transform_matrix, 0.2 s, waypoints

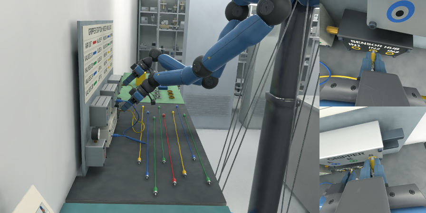R 621 -308 187, 70 -1 -71, -1 -100 0, 11. L 620 -206 71, 70 -1 -72, -1 -100 0, 11. Base. Camera 509 1245 529, -5 -96 -29, -100 4 5
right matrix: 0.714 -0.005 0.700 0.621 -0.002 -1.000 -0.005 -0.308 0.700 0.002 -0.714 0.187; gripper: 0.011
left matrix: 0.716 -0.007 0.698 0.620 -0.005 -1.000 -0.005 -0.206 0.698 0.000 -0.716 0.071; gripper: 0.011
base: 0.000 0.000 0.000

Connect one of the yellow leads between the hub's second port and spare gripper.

right matrix: 0.708 -0.006 0.706 0.624 -0.001 -1.000 -0.007 -0.308 0.706 0.004 -0.708 0.187; gripper: 0.023
left matrix: 0.712 -0.008 0.702 0.625 -0.005 -1.000 -0.007 -0.206 0.702 0.002 -0.712 0.072; gripper: 0.023
